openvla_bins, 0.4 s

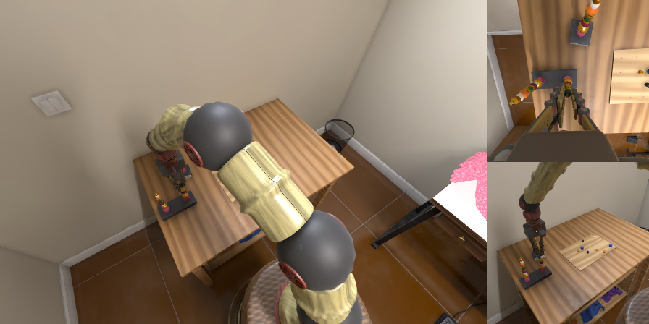R -266 92 928, -1 58 81, 84 -43 32, 14. Base. Camera 977, 0 -58 -81

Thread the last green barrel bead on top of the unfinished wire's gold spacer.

128 138 143 127 129 128 50 128 128 128
